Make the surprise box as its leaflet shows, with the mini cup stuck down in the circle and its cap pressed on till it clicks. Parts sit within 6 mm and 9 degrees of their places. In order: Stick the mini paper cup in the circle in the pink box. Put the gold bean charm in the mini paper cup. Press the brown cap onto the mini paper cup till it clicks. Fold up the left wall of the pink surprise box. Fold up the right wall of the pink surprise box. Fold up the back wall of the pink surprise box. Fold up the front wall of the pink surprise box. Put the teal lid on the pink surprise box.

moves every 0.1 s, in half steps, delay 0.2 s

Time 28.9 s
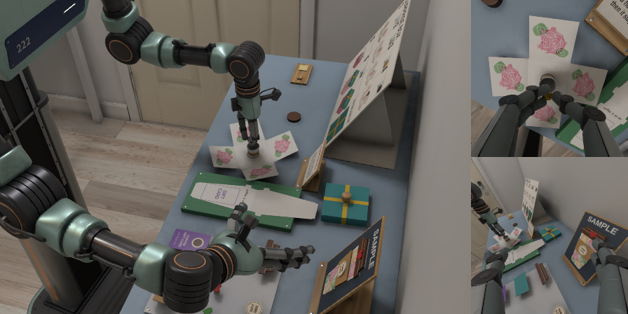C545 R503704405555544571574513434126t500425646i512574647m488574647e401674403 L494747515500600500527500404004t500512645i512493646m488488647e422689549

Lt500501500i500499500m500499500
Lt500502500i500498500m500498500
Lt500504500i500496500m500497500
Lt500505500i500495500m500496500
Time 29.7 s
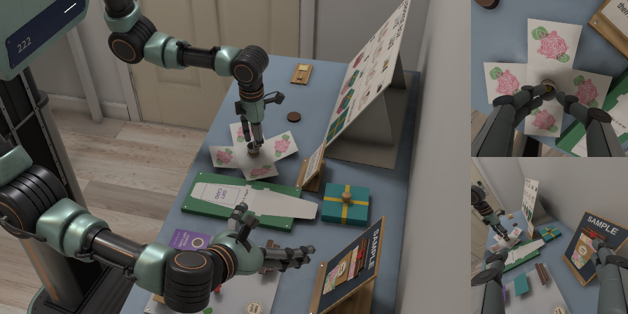C545 R503704405555544571574513434126t500425646i512574647m488574647e401674403 L495749516500600500527500404022t500521646i512483646m488480647e423689549

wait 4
Lt500503501i500497501m500498501
Lt500515504i500485504m500486503
Lt500528504i500470504m500468503
Lt500540500i500458499m500462500
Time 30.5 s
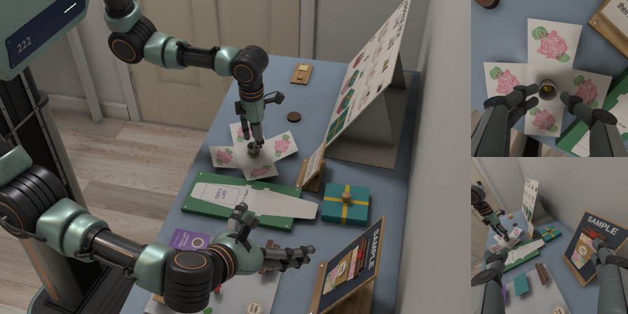C545 R503704405555544571574513434126t500425646i512574647m488574647e401674403 L495749516500600500527500404036t500527646i512474647m488474648e423689549

Lt500536496m500465496
Lt500522496i500478496m500478496
Lt500510497i500490497
Lt500504499
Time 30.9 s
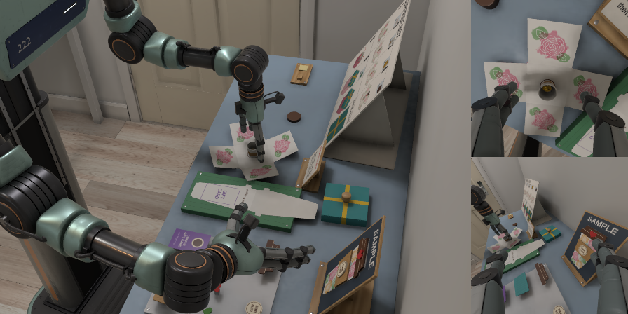C545 R503704405555544571574513434126t500425646i512574647m488574647e401674403 L495749516500600500527500404111t500565649i512436649m488437649e423689549

Lt500502499
L502486504t500492500i500508500m500508500
L507466512t500488500i500512500m500512500
L523460534t500489500i500512500m500511500
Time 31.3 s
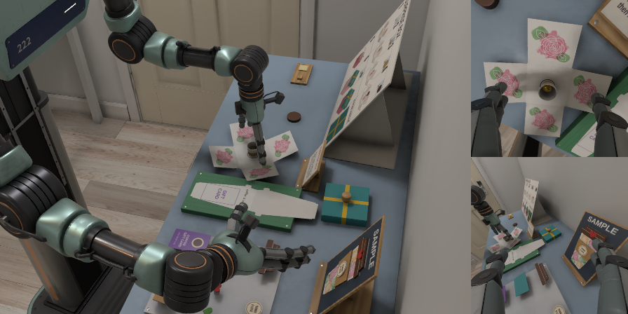C545 R503704405555544571574513434126t500425646i512574647m488574647e401674403 L495748516500600500527500404126t500575646i512427647m488426647e423689549

L544468564500502500500t500492499i500511499m500510499
L562484585500504500500t500493499i500511499m500510499
L568500597t500494500i500512500m500511500
L566518593498502499500t500494500i500513498m500512500
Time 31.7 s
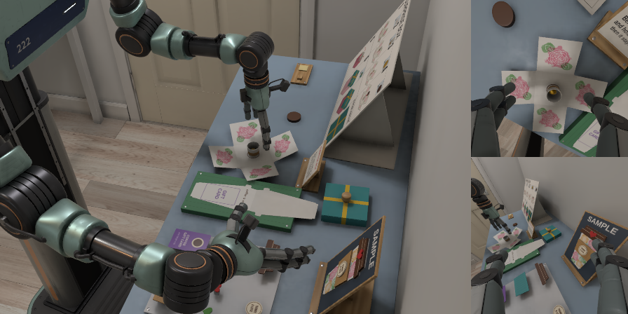C545 R503704405555544571574513434126t500425646i512574647m488574647e401674403 L502742525500600500526500403101t500561646i512443647m488442647e432686561

L564532589498504499500t500493500i500513494m500512497
L554536575t500492499i500513488m500512492
L538528556501502498500t500491500i500511487m500513486
L522516533t500491497i500504493m500510487
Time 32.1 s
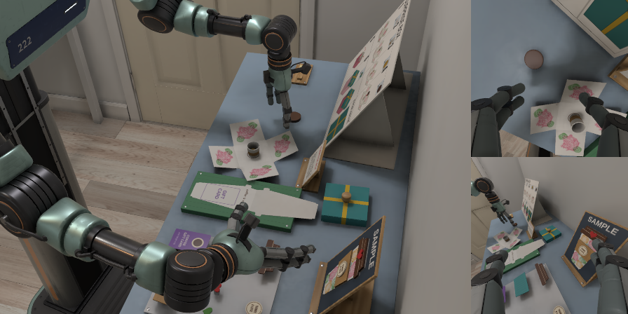C545 R503704405555544571574513434126t500425646i512574647m488574647e401674403 L516747544500600499524499403078t500553646i512460642m488457645e443679571

Lt500491493i500503495m500503493
Lt500491490m500501497
Lt500492490
L498498499t500496494m500501499
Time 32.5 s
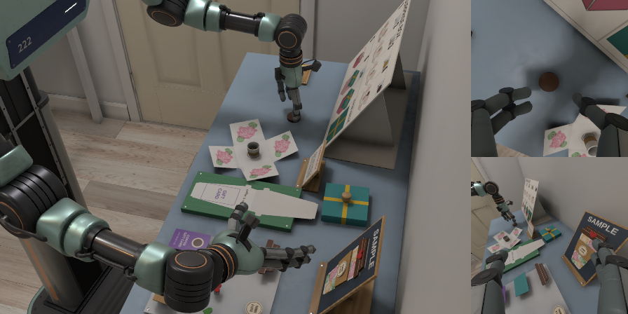C545 R503704405555544571574513434126t500425646i512574647m488574647e401674403 L521750550500600500523500403058t500543643i512467632m488468632e445678571

Lt500497495
Lt500498496
L500502500t500499501i500501499m500502499
L504516500t500500501i500499500m500500499
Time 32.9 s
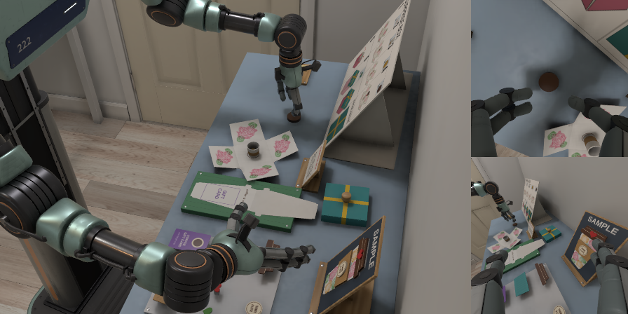C545 R503704405555544571574513434126t500425646i512574647m488574647e401674403 L521750550500600500523500403048t500534632i512469630m488468631e445678571

L511530502t500499499i500499500m500499500
L511536502m500499501
L509534501t500496498i500505500m500504500
L504530500t500496499i500505500m500505500
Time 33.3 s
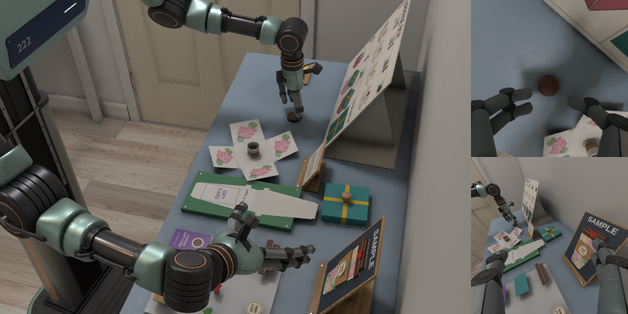C545 R503704405555544571574513434126t500425646i512574647m488574647e401674403 L523755550500600500523500403047t500533631i512469630m488469630e447678567

L500522500m500505500
L497512501t500494500i500505500m500505500
Lm500505500
Li500504500m500505500
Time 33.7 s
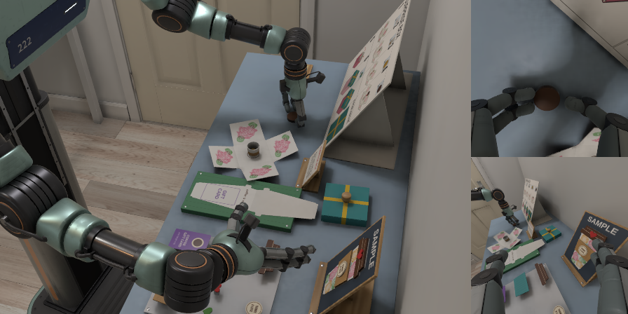C545 R503704405555544571574513434126t500425646i512574647m488574647e401674403 L524761550500600500523500403039t500529629i512473630m488473630e449679564

Lt500502500i500505500m500502500
L497498501502500501500t500501499i500501500
Lt500498498i500501499m500502499
Li500499500m500501499
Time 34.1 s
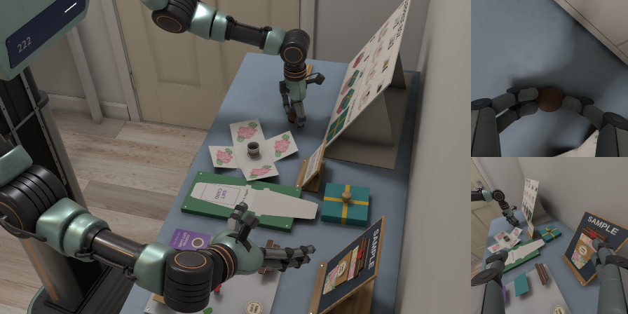C545 R503704405555544571574513434126t500425646i512574647m488574647e401674403 L524761550500600500523500403033t500528630i512477630m488477631e449679564

Li500501500m500502500
Lt500498500m500502500
hold
L498492499t500497500i500502499m500503499
L495474497
L489458491500502500500i500502499
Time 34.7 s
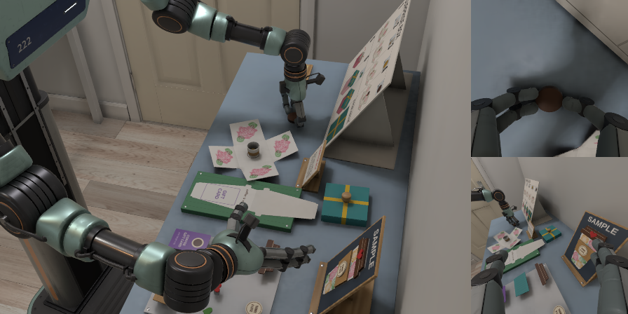C545 R503704405555544571574513434126t500425646i512574647m488574647e401674403 L524761550500600500523501403032t500526629i512477630m488477631e449679564

L470450473500508500500m500503499
L451452454500512500500t500497499i500503499
L434456436500514500500
L426462426500514500500t500496498
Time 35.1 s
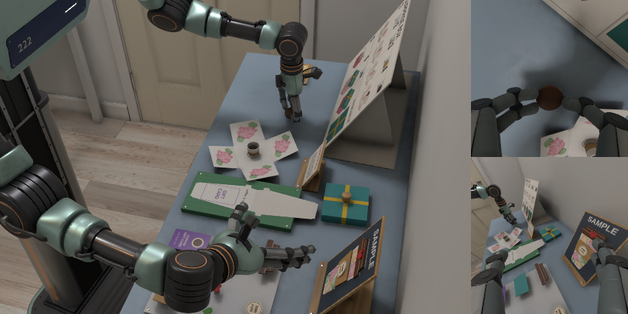C545 R503704405555544571574513434126t500425646i512574647m488574647e401674403 L520753546500600501520501402031t500526630i512477630m488478631e445679567

L423474424500516500500
L421486420500518500500
L421498423499516502500i500504499
L427506429499516502500
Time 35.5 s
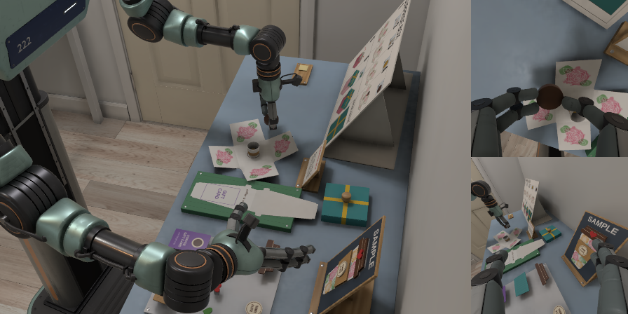C545 R503704405555544571574513434126t500425646i512574647m488574647e401674403 L502746529501600501507501400031t500526630i512477630m488478630e429686562

L443506444500512500500
L461506461500508500500
L479502481
L493500496499502502500
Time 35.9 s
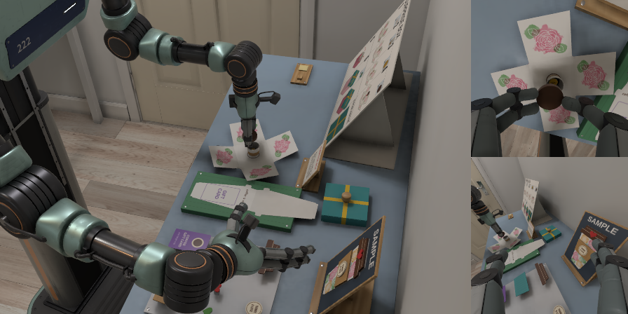C545 R503704405555544571574513434126t500425646i512574647m488574647e401674403 L491747517501600501498501400031t500526630i512477631m488478630e420689553

hold
hold
hold
hold
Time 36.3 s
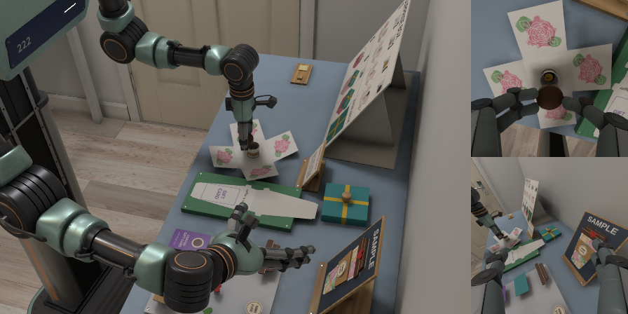C545 R503704405555544571574513434126t500425646i512574647m488574647e401674403 L489748516500600500497500400031t500526630i512477631m488478630e418689550

L513510501496500500500t500495498i500505498m500503499
L527520503491500499500t500492497i500507497m500505498
L524524504491500499500t500490496i500509496m500507497
L511522502
L500518500
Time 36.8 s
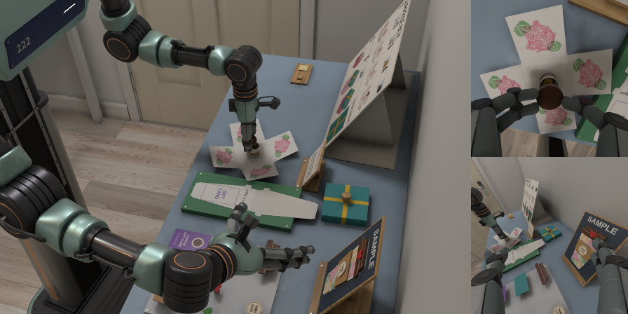C545 R503704405555544571574513434126t500425646i512574647m488574647e401674403 L492750516500600497497497400031t500526630i512477630m488478630e420689552

L497514501498500499500
L497510501
L497512501
L497516501
